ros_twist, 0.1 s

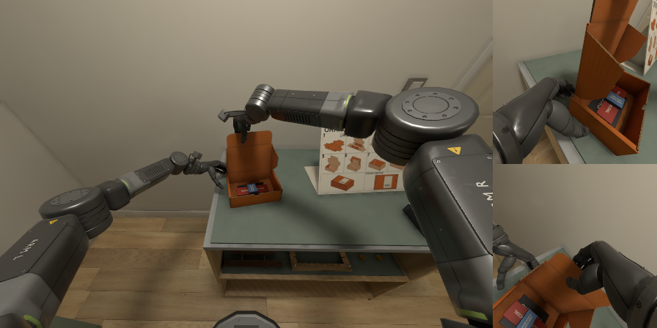R 653 20 1061, 16 3 -99, 90 40 16, 24, tips 15 28 124, 21 66 126, 4 67 125, -12 67 122, -27 69 109. L 620 90 863, -26 -64 -72, -93 37 0, 80, tips 15 1 124, 21 -94 125, 4 -94 125, -12 -95 122, -27 -95 107. Base. Head 0 38. Camera 100 0 1395, 76 0 -65, 0 -100 0

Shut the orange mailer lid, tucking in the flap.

right_twist: {linear: {x: 0.006, y: 0.010, z: 0.001}, angular: {x: 0.00, y: 0.00, z: 0.00}}
right_gripper: {position: 0.024}
right_thumb: {thumb_x: 0.000, thumb_y: 0.000, thumb_z: 0.000}
right_index: {index_x: 0.000, index_y: 0.000, index_z: 0.000}
right_middle: {middle_x: 0.000, middle_y: 0.000, middle_z: 0.000}
right_ring: {ring_x: 0.000, ring_y: 0.000, ring_z: 0.000}
right_little: {little_x: 0.000, little_y: 0.000, little_z: 0.000}
left_twist: {linear: {x: 0.000, y: 0.000, z: 0.000}, angular: {x: 0.00, y: 0.00, z: 0.00}}
left_gripper: {position: 0.079}
left_thumb: {thumb_x: 0.000, thumb_y: 0.000, thumb_z: 0.000}
left_index: {index_x: 0.000, index_y: 0.000, index_z: 0.000}
left_middle: {middle_x: 0.000, middle_y: 0.000, middle_z: 0.000}
left_ring: {ring_x: 0.000, ring_y: 0.000, ring_z: 0.000}
left_little: {little_x: 0.000, little_y: 0.000, little_z: 0.000}
cmd_vel: {linear: {x: 0.000, y: 0.000}, angular: {z: 0.00}}
head: {pan: 0.00, tilt: 0.00}
